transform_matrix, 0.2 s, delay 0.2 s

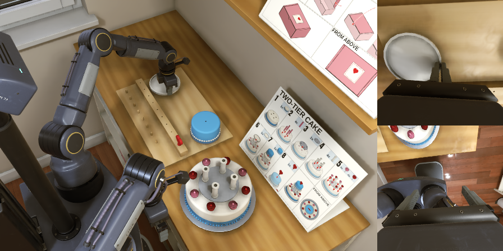R 200 -199 333, 0 0 -100, 0 -100 0, 110. L 542 440 40, 1 0 -100, -13 -99 0, 5. Base. Camera 95 -614 1238, 28 55 -78, 88 -47 -1
right matrix: 1.000 0.000 0.001 0.200 0.000 -1.000 0.001 -0.199 0.001 -0.001 -1.000 0.333; gripper: 0.110
left matrix: 0.992 -0.127 0.008 0.542 -0.127 -0.992 0.001 0.440 0.008 -0.002 -1.000 0.040; gripper: 0.005
base: 0.000 0.000 0.000

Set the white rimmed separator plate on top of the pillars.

left matrix: 0.992 -0.127 0.010 0.543 -0.127 -0.992 0.001 0.439 0.010 -0.003 -1.000 0.046; gripper: 0.000
